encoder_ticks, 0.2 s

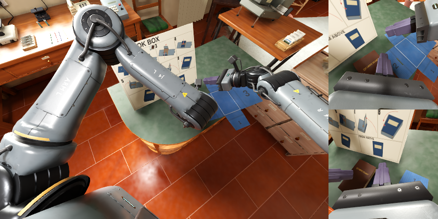R joints 101 17 -118 66 -15 42 -98, 647 46 950, 2 79 -62, 100 -3 0, 0. L joints 108 12 -111 114 -83 -41 19, 545 50 945, 79 5 -61, 7 -100 1, 0. Torso joints 310. Base. Camera 212 31 1421, 36 22 -91, 52 -85 0
3192,2242,701,2794,1876,2529,929,0,3278,2185,789,3343,1105,1580,2269,0,310,0,0,2048

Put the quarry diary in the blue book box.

3213,2256,692,2826,1860,2514,933,0,3302,2240,750,3364,1196,1585,2180,0,310,0,0,2048
